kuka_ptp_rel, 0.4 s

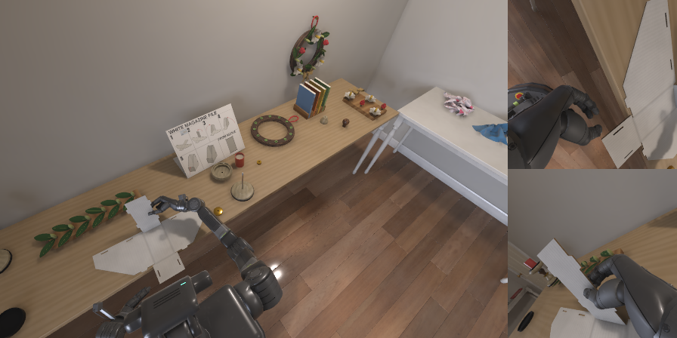R joints 40 11 -17 68 85 -45 18, 635 -34 914, 1 98 -20, 100 0 1, 0, tips 18 40 124, 24 54 125, 8 50 125, -10 43 56, -22 42 51. L joints -6 41 -20 132 37 -63 137, 357 126 805, 37 -87 -31, -29 -43 85, 18, tips 15 -30 125, 24 -63 125, 6 -63 125, -10 -41 62, -22 -40 57. Torso joints 271. Base. Camera -79 -68 1961, 48 -40 -78, -59 -80 4

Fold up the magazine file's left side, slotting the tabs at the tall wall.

R: PTP_REL {A1 0.15, A2 0.39, A3 -0.14, A4 -1.05, A5 2.99, A6 -0.03, A7 -1.85}
R: GRIP(0.2)
R: SET_thumb({thumb_x -1.7, thumb_y -0.1, thumb_z 0.1})
L: PTP_REL {A1 0.52, A2 4.06, A3 -1.08, A4 3.46, A5 -20.61, A6 -2.10, A7 -4.39}
L: GRIP(18.3)
L: SET_ring({ring_x 0.0, ring_y -0.2, ring_z 2.7})
L: SET_little({little_x 0.7, little_y -0.3, little_z 1.0})
